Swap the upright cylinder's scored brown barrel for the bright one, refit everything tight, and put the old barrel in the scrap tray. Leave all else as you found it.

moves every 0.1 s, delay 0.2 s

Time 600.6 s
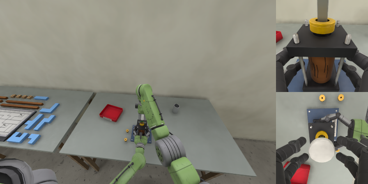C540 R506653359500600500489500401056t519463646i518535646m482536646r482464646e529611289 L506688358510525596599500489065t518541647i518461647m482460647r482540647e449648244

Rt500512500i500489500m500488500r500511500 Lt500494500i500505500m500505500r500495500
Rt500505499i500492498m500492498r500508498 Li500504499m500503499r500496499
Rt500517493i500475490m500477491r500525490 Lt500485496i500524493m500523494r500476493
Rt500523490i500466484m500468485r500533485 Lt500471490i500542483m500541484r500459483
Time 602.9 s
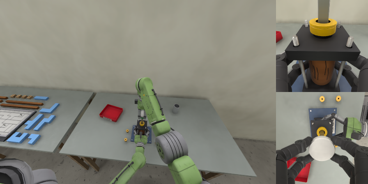C540 R506640359499600500489499401032t520476645i518524646m482523645r482476645e529600289 L506688358510525596599500489046t519531646i518469646m482469646r482531646e449648244

R500467499e499473502 Le501502501
R501465498
R507463498
R516468497
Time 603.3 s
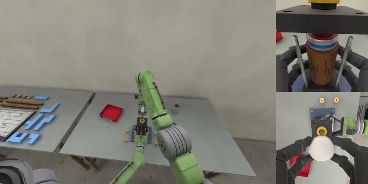C540 R506628359499600500489500401032t520476645i518524645m482523645r482477645e529589289 L506688358510525596599500489046t519531646i518469646m482469646r482531646e449649244

R532480497
R546492497
R554498497e523505495
R555498496
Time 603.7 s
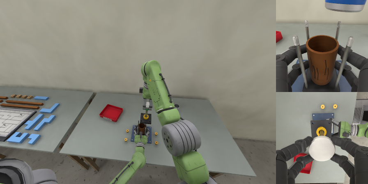C540 R519619359499600500489500401032t520476645i518524645m482523645r482477645e536582288 L506688358510525596599500489046t519531646i518469646m482469646r482531646e449649244

R553498497
R552497497
R553498497
R553498496
